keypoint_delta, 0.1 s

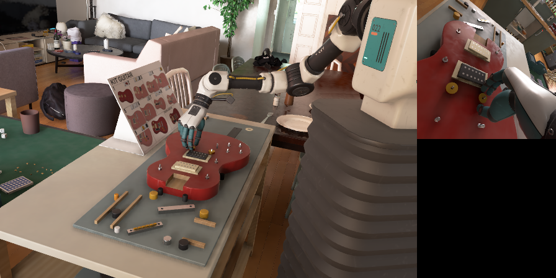R -10 532 1173, 0 100 2, -53 1 -85, 28, tips 15 25 125, 24 68 126, 6 68 126, -10 40 66, -21 39 59. Base. Camera 604, 3 40 92, 100 -9 0

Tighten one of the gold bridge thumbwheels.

R498501500479500500521499495t500499500i500500500m500500500r500500500l499500499 B500500500
